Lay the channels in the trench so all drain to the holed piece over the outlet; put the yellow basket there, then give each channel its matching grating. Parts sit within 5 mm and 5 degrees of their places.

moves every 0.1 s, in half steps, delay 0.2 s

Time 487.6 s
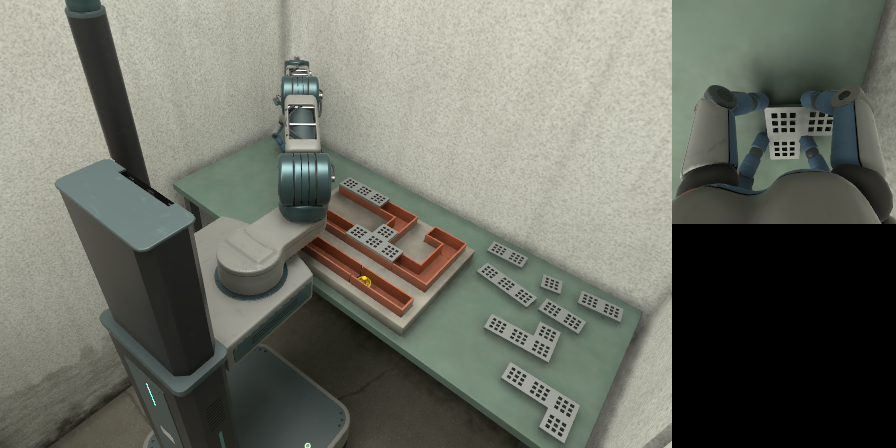C541 R481706584500600500600500501067t500460656i542500657m500545657r457500657e487626514

R543422448500450500500
R558430431500436500500i487501496r512501497
R565456420498426501500t500503499r512501497
R565480417498424501500i487501497m500483496r512501497
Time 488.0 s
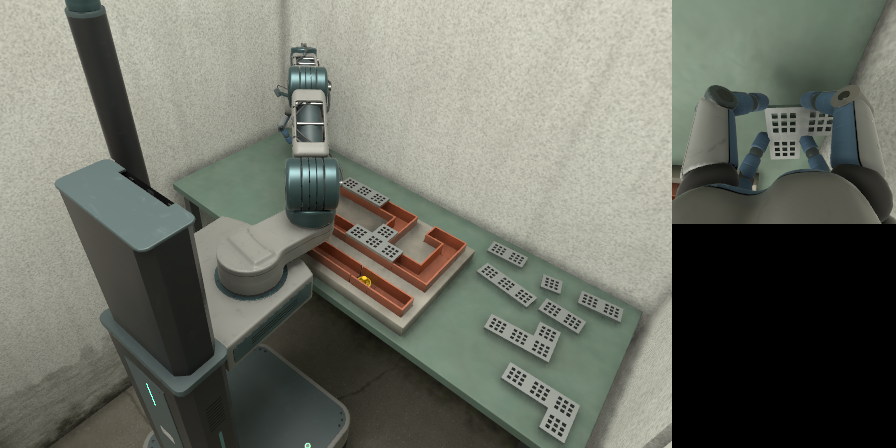C541 R490691574500600501594499535067t500460656i542500657m500546657r457500657e494614503

R566494419498424501500i487501497r512501497e548472428
R568498417500424500500i487501497r512501497
R570498416500424500500i487501496r512501497
R566498419497424499500i487501496r512501497
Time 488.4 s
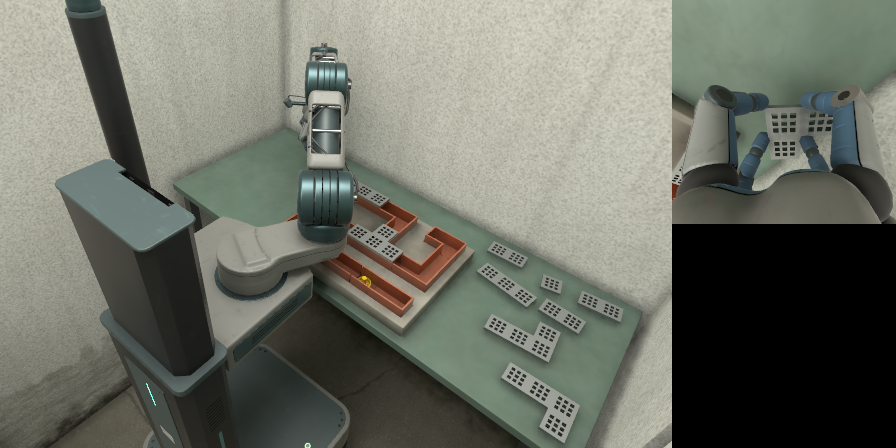C541 R504689557500600501560499580067t500460656i542500657m500546657r457500657e504606486

R566498419497426499500i487502496r512502497
R566500419500426500500i487502496r512502497
R568498417500424500500i487502496m500483495r512502497
R566498419499424498500i487502496r512502497
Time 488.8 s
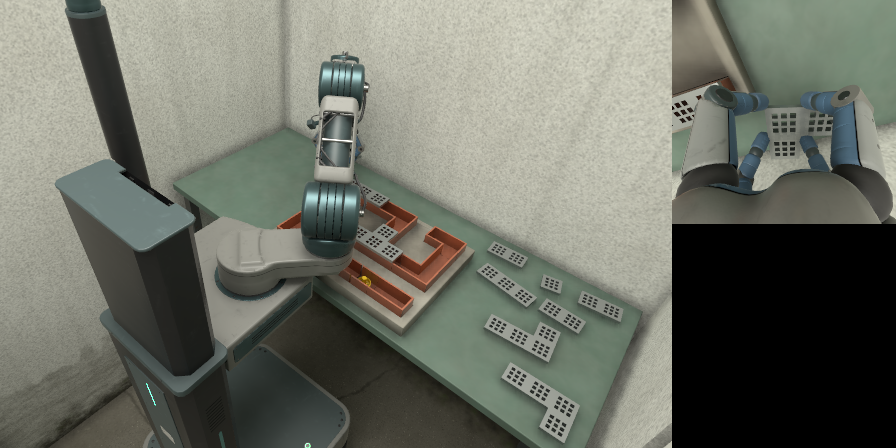C541 R518689539499600501510499600067t500460656i542500657m500546657r457500657e512599471

R566500419499424498500i487502497m500482495r512502497e524488434
R566500419498424501500i487502497r513502497
R567498416498424501500i487502497r513502497
R566498419500424500500i486503496r513503497
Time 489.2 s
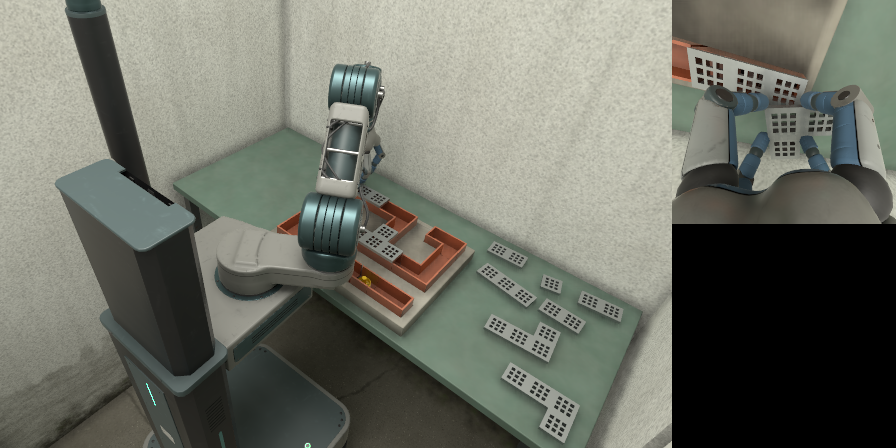C541 R532688522499600500455499589067t500460656i542500657m500546657r457500657e517596457

R566498419499424498500i486503496r512503497
R566498419499426498500i487503496r512503497
R567500420500426500500t500503500i487503496r512503497
R566500419500426500500i487503497r512503497
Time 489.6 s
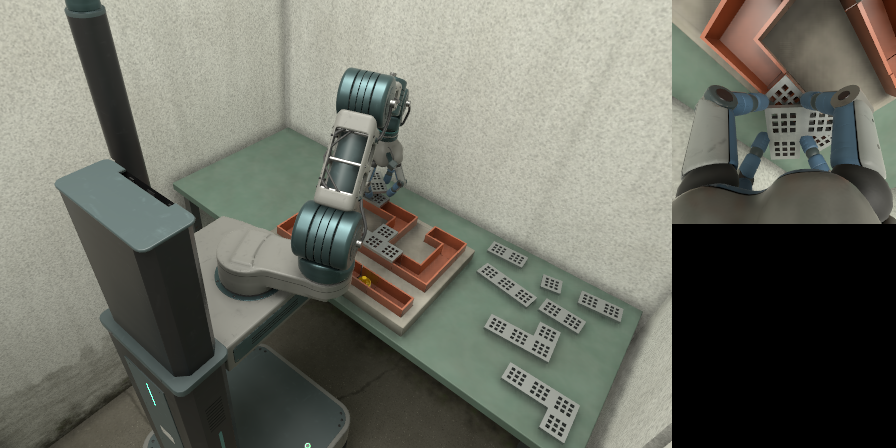C541 R546688504500600500415500552067t500460656i542500657m500546657r457500657e521592444

R559500426499430498500i487503497r512503497
R549498439499438498500i487503496m500483495r512503497
R533500462500456500500t500501500i489503497m500484496r510503498e509502477
R517502479500476500500i490503497m500486496r508503498e505510485
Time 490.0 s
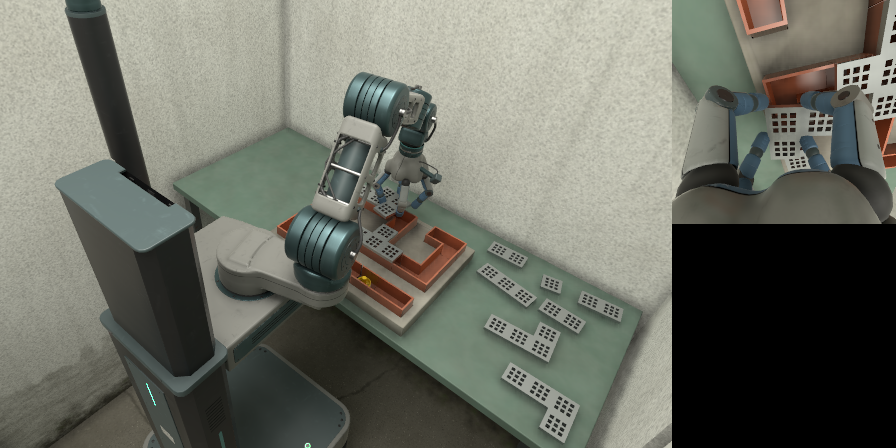C541 R559688489500600500400500504067t500460656i542500657m500546657r457500657e524591435

R507502493t500499500i491503498m500487497r507503498e500508493
Ri492503498r507503498
Ri492503498r507503498
R500500500500500500500t500504499i488500497m500485496r511500497
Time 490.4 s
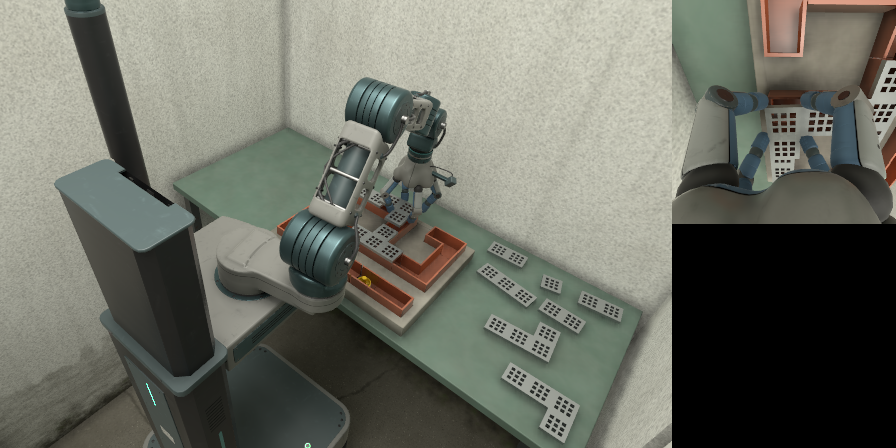C541 R561689486500600500400500493068t500459656i542500657m500546657r457500657e525592433

Rt500505499i487500497m500483496r513500497
Ri486500497
Rt500504499
Rt500502499i488500497m500485496r511500497
Rt500501499i490500497m500486497r509500498
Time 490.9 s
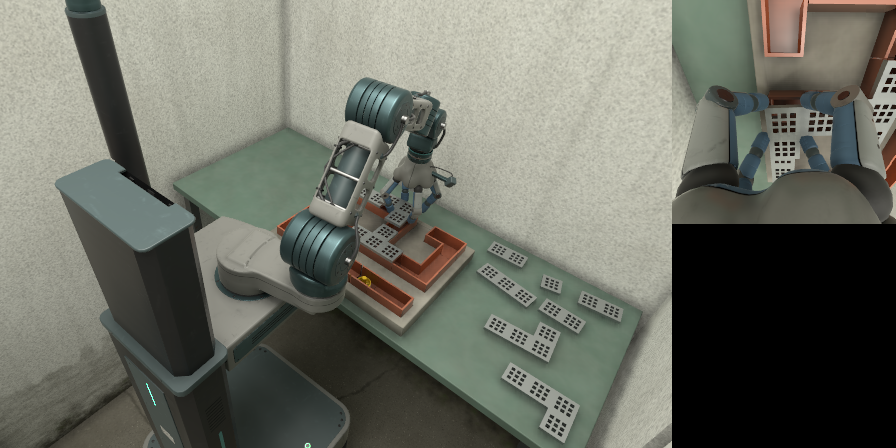C541 R561689486500600500400500493067t500460656i542500657m500546657r457500657e525592433

R502500499t500499500i492500498m500488498r507500499
R506502498499504503500t500501500i490500497m500486497r509500498
R508506497499506506500t500504500i487500497m500483496r512500497
R504510499t500504499i487500496m500482495r513500496
R500512500m500483496r512501497
R498510501t500501500i490501498m500486497r509501498
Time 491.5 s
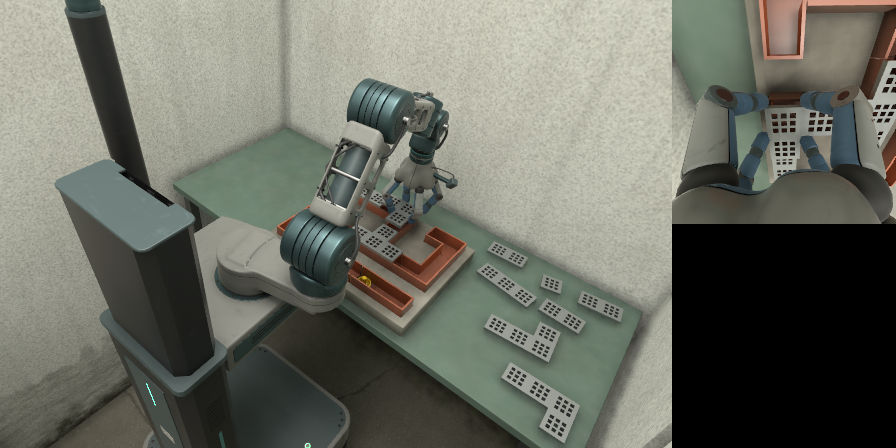C541 R563690486498600499400498496067t500460656i542500657m500546658r457500657e527593434

R500510500i492501498m500487497r508501498
R500506500t500499500i492501498r508501498
R497504499i492501498m500488498r507501499
Ri493501498m500489498r506501499
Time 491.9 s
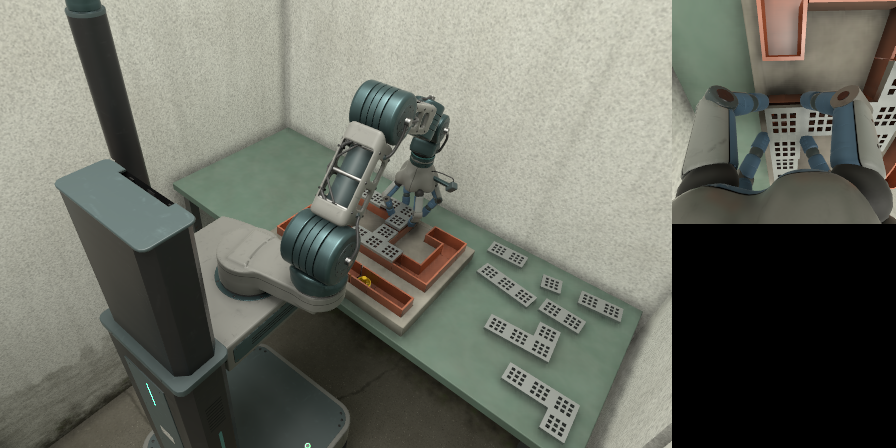C541 R562693486498600499400497496068t500460656i542500657m500546658r457500657e527594434

R497504499t500502500i490501498m500485497r509501498
R497506499t500504499i489500497m500484496r511500497
R497506499i488500497
R500506500t500502499i489500497m500485496
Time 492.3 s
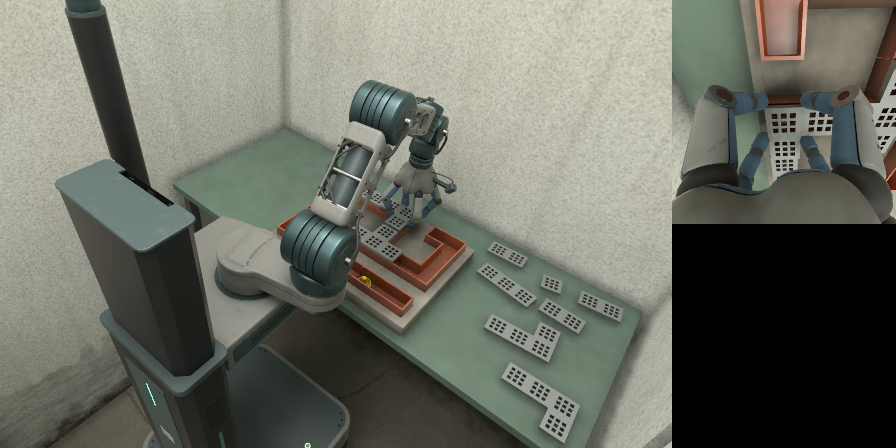C541 R562693486498600499400498496068t500460656i542500657m500546658r457500657e527594434

R500504500t500501500i491500498m500486497r509500498
Rt500499500i493500498m500489497r507500498
Rt500501500i490500497m500486497r508500498
Rr509500498
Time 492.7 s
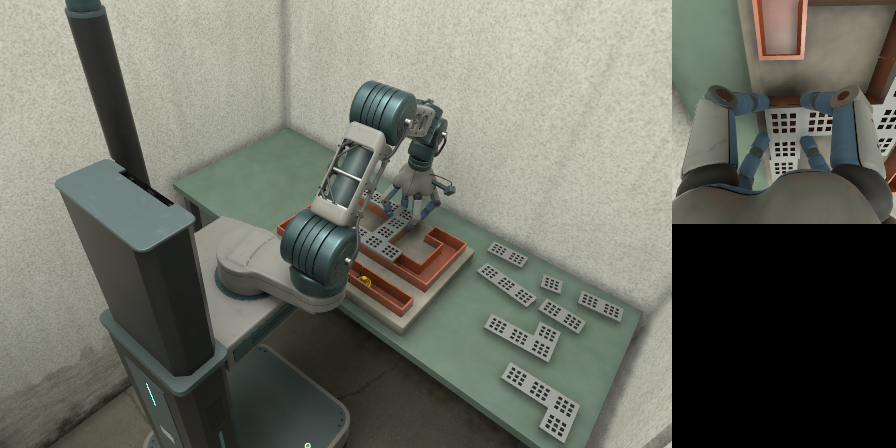C541 R562694486498600500400497496067t500461656i542500657m500546658r457500657e527594435

Rt500504499i488500497m500483496r512500497
Ri487500497
Ri488500497
Rt500502500i491500498m500488497r508500498
Rt500501500i497500499m500496499r503500499
Rt500499500i501500500m500501500r499500500
Rt500497500i503500500m500503500r497500500
Rt500494500i505500500m500505500r495500500
Rt500490501i510500500m500507500r491500500
Rt500491501r493500501
Rt500494501i505500501m500501500
R500498500
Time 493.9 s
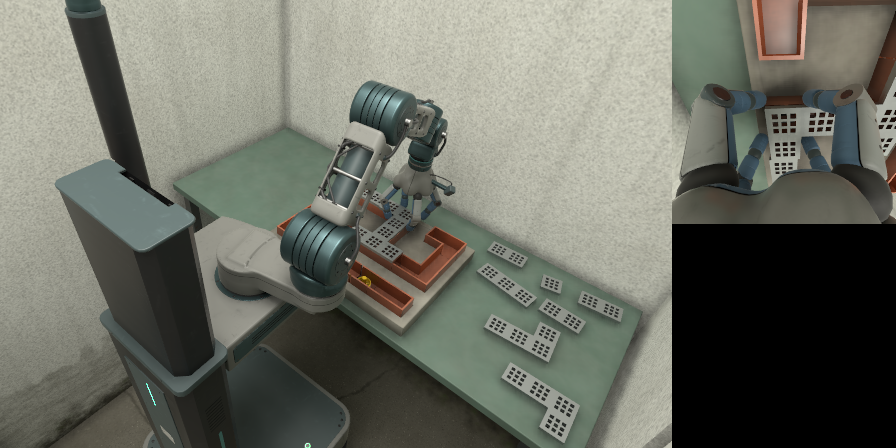C541 R562695486497600499400497496082t500452657i549500657m500553658r450500657e527594435

R500488500
R502476499t500499500
R506468498500504500500
R516472495500512500500t500496500i503500500m500502500r497500500
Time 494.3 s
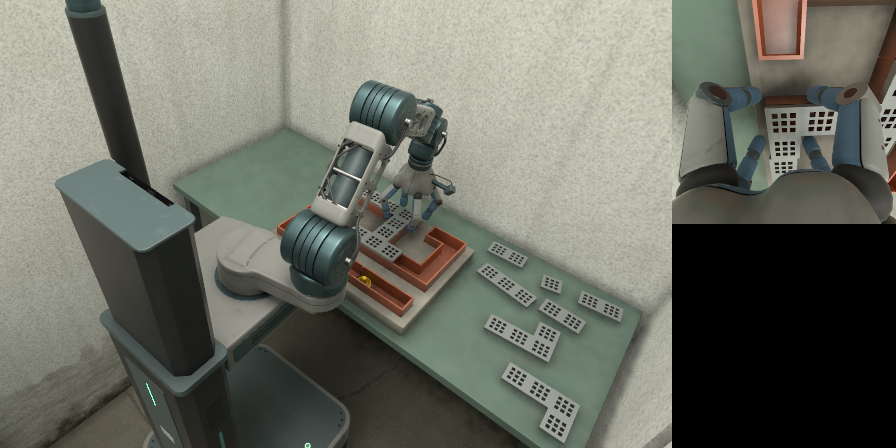C541 R562693486498600500400498496086t500448657i553500658m500553658r447500658e527593434

R542482487499530498500
R570494479499548498500
R591500474499560498500
R602502469500564500500m500501500
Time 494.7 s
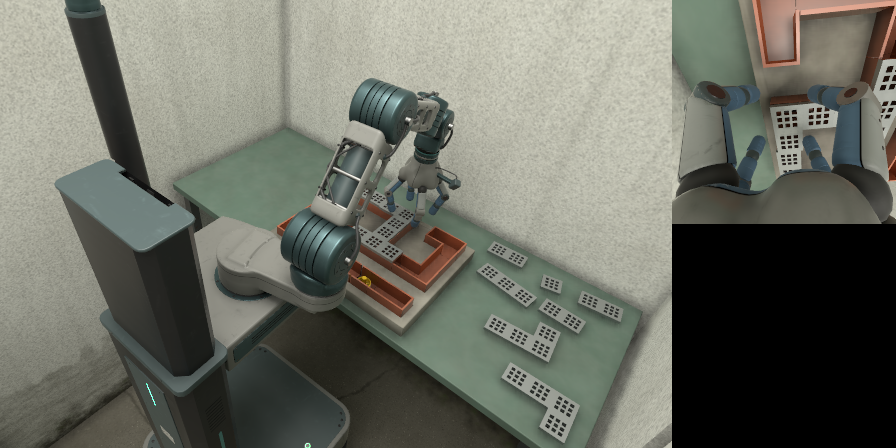C541 R568688484498600500401498511091t500445657i555500658m500555658r445500658e530593433

R608500468499566498500
R610500467499568498500
R608500468499568498500
R608504468499568498500
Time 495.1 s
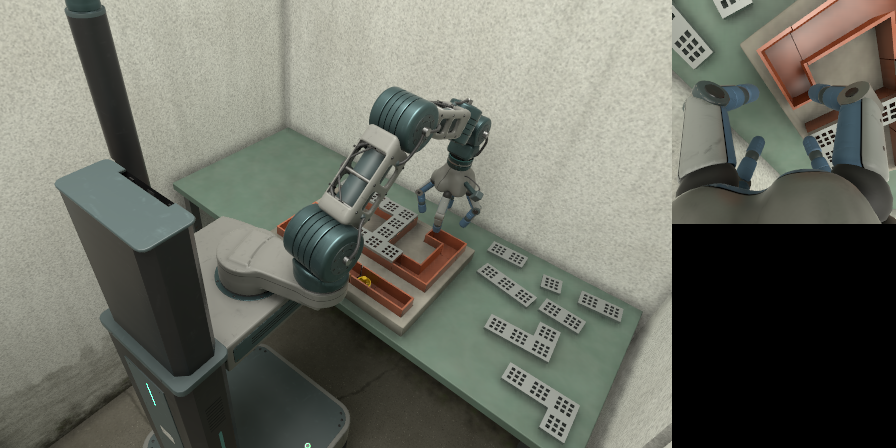C541 R590688477498600500417499556092t500444657i555500658m500555658r445500657e541598434

R608514468501566497500e561550506
R606528469501566497500e564564506
R597548470501562497500
R580564476499554498500
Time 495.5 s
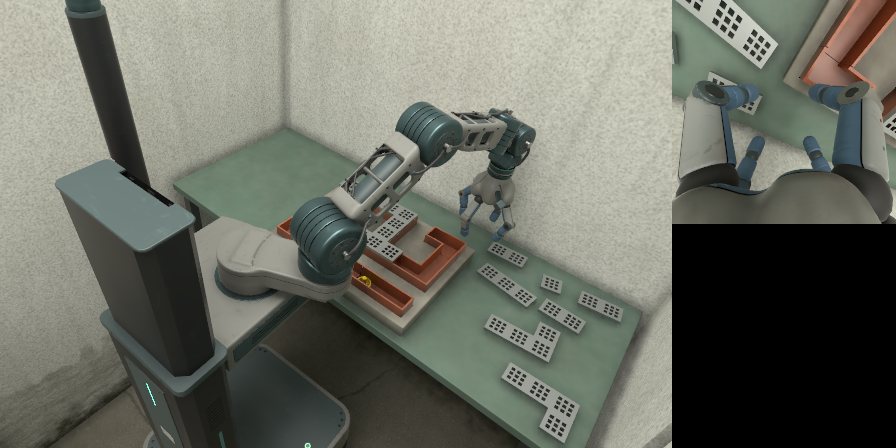C541 R613690470499600500454499589092t500444657i555500658m500555658r445500657e555609435

R552554485499538498500
R527534494501520497500
R511514498501508497500
hold
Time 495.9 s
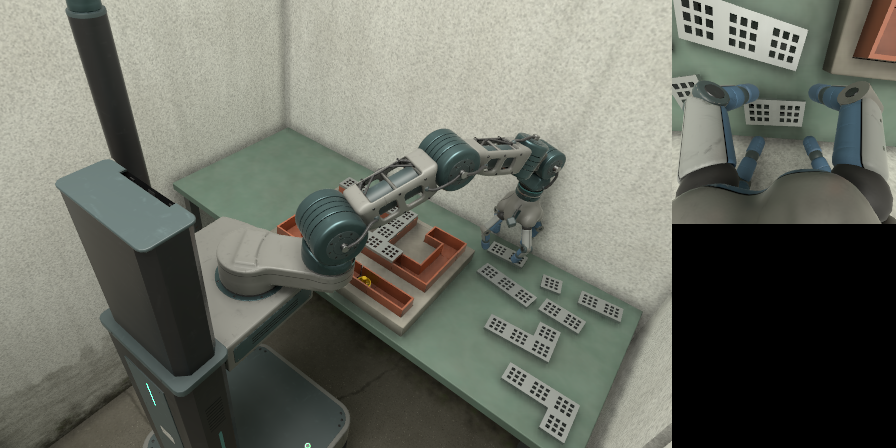C541 R627701466498600500487500599092t500444657i555500658m500555658r445500657e564621438

hold
hold
hold
hold
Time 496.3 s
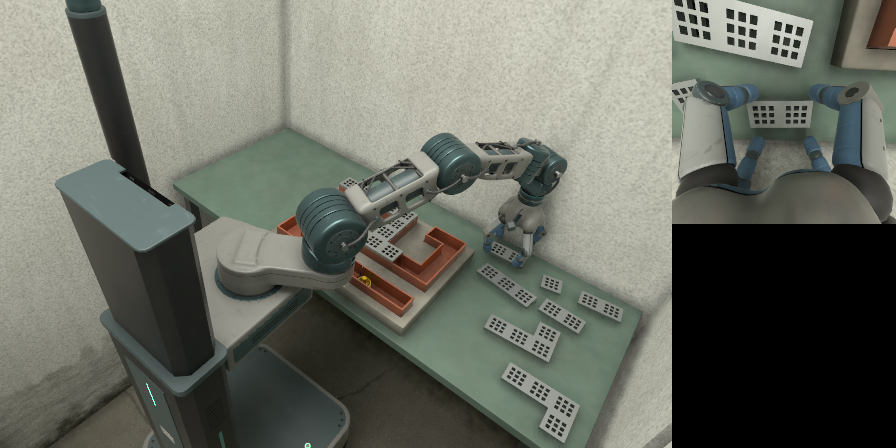C541 R628702466499600500489500599092t500444657i555500658m500555658r445500657e564621438

R499502503
R499506503499500498500
R501514502
R500522500
R500524500
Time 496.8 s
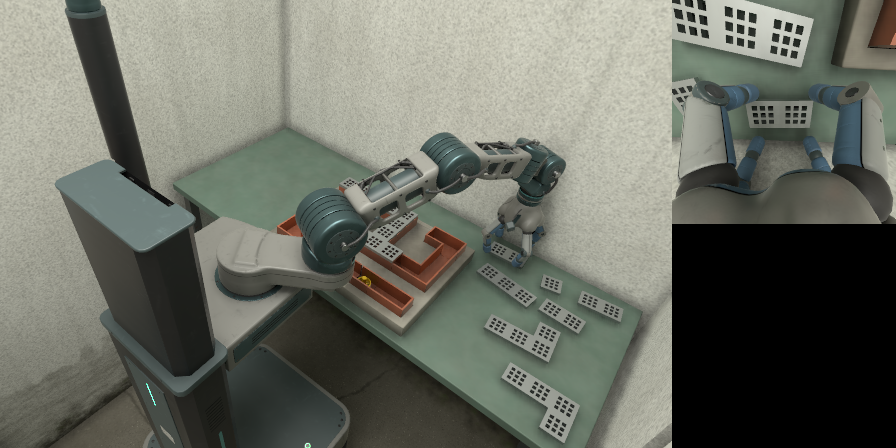C541 R628703466500600500489500599092t500444657i555500658m500555658r445500657e564621438

R500520500
R500514500
R500508500t500506500i494500500m500494500r506500500
Rt500502501i497500500m500497500r503500500
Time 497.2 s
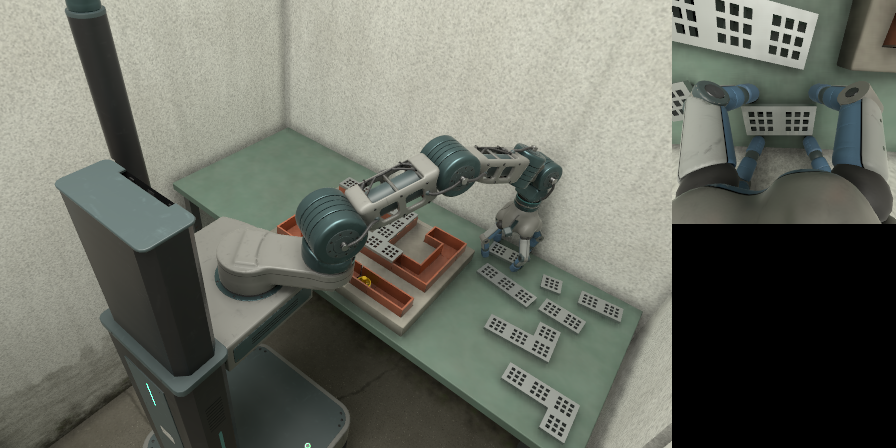C541 R628708466500600500489500599092t500444657i555500658m500555658r445500657e564623439

Rt500508499i486500498m500486498r513500498
Rt500516497i474500494m500475494r525500494
Rt500522494i467500490m500468490r532500490
Rt500519495i471500490m500472491r527500491
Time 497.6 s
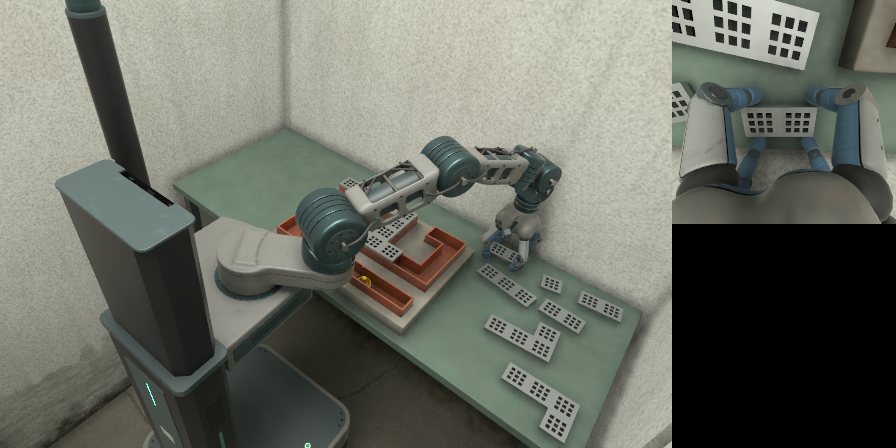C541 R628708466500600500489500599071t500454656i544500657m500544656r457500656e564623439

R500496500
R498486501
R493472500
R476450499
R454430499500502500500
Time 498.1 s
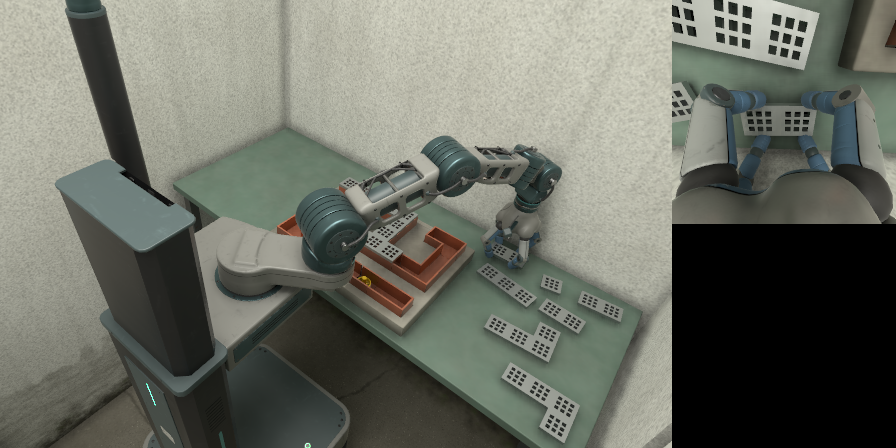C541 R628706466500600500489500599068t500456656i543500656m500543656r458500656e564621438

R419422500
R391432502500502500500e421410463
R377456501499504503500e417424461
R376480500499504503500
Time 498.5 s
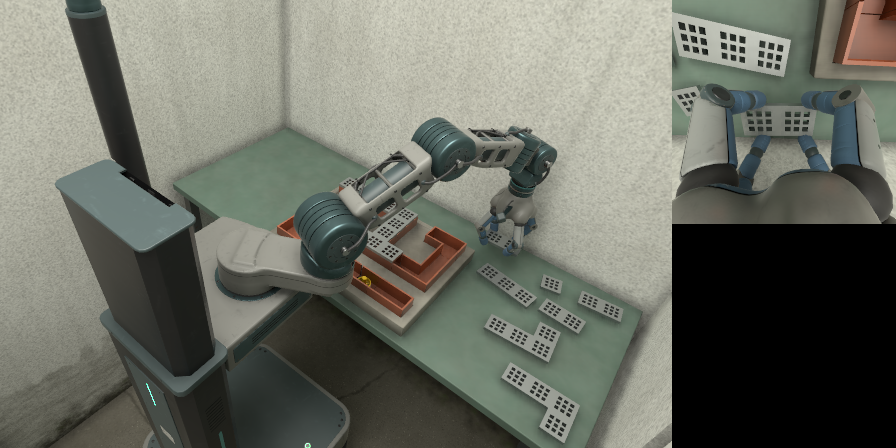C541 R616693466501600500490500600068t500456656i543500656m500543656r458500656e551604433

R386496500
R400502501499502503500
R433510500
R467516500499502503500
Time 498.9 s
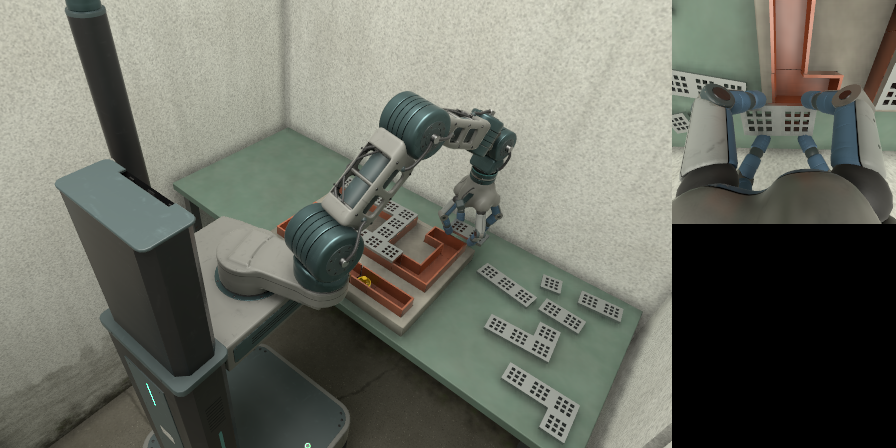C541 R591688466501600500492500600068t500456656i543500656m500543656r458500656e536593427

R488512500
R496504501
hold
hold
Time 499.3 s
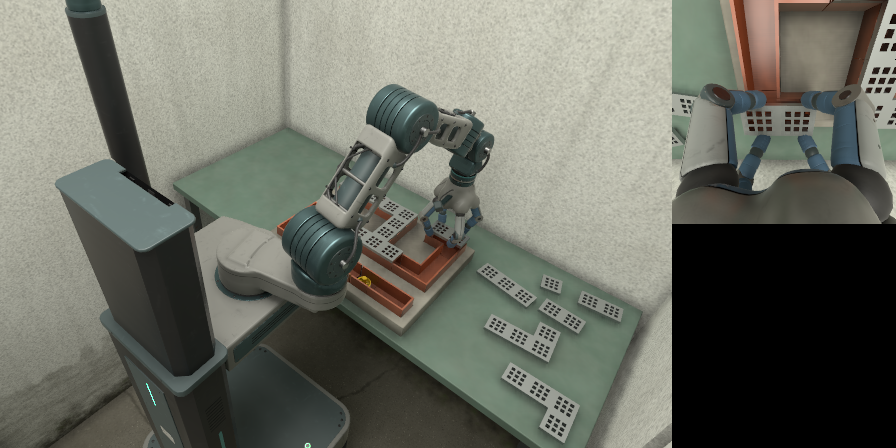C541 R584691466500600500494501600068t500456656i543500656m500543656r458500656e534592426

hold
R498502501i472501490m501473491r525501492
R497506502501500502500i472501490m501473491r525501492
R498514501i472501490m501473491r525501492
R500520500i472501490m501473491r525501492
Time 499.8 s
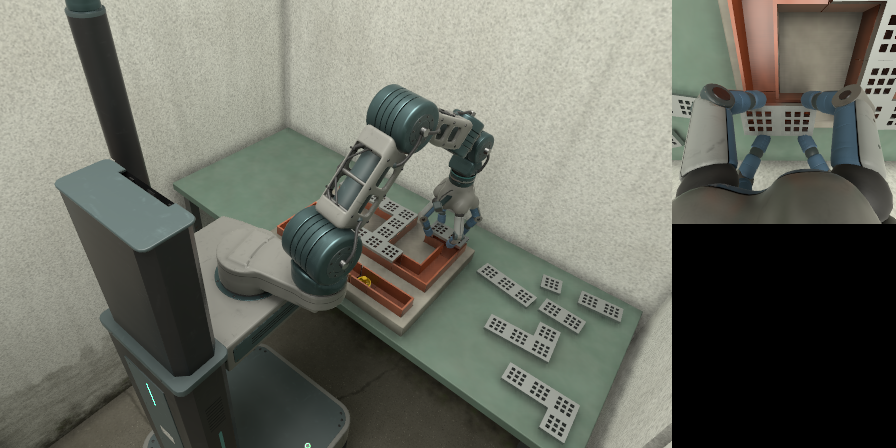C541 R584691467499600500494500600068t500456656i543500656m500543656r458500656e535592426

R500516500i472501490m501473491r525501492
R500508500t500516496i472501490m501473490r525501491
Ri472501490m501473490r525501491
Ri473501491m502473491r525501492
